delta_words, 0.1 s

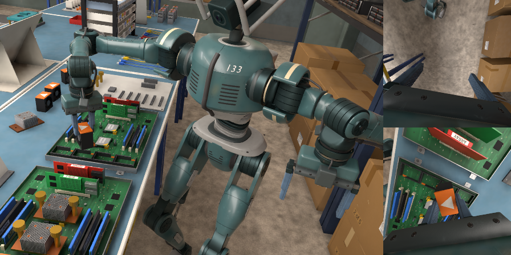R -276 564 886, 0 100 -1, -84 0 -55, 37. L 315 461 526, 0 100 0, 94 0 -35, 110. Base. Camera 679, 6 50 86, 99 -12 0

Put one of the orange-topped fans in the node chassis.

R right 57 down 2 near 2 ccw 22 close 37 L right 0 B500500500
